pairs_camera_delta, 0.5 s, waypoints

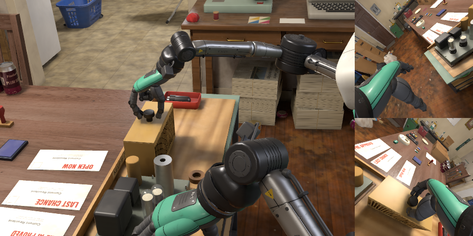R -79 -12 1187, 6 86 51, -97 -6 22, 36, tips 15 21 124, 23 72 125, 6 72 125, -10 41 66, -21 39 60. L 9 202 642, 6 86 51, 97 7 -23, 96, tips 15 12 123, 21 -106 124, 4 -106 125, -13 -107 122, -28 -104 102. Base. Camera 749, -6 -86 -51

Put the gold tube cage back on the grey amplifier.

R: position x=+0 y=+7 z=+4 rotation rx=+0.0 ry=+0.0 rz=+0.0 grip=-19 thumb thumb_x=+0 thumb_y=+11 thumb_z=-1 index index_x=+0 index_y=-12 index_z=-1 middle middle_x=+0 middle_y=-10 middle_z=+0 ring ring_x=+0 ring_y=+0 ring_z=-1 little little_x=+0 little_y=+0 little_z=-1 | L: position x=+0 y=+0 z=+0 | base forward=+0 left=+0 turn_left=+0.0
